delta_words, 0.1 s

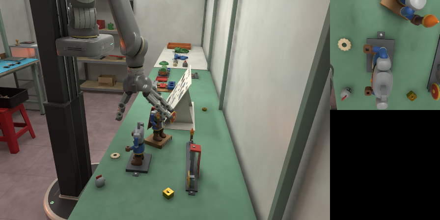R -86 420 876, 8 100 0, 99 -8 -8, 152, tips 0 -91 177, 30 124 157, 0 90 178, -30 122 159. Camera 1425, 1 41 91, 100 -3 0

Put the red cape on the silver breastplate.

R right 2 up 7 near 1 cw 1t500502499i500500500m500496500r500503497
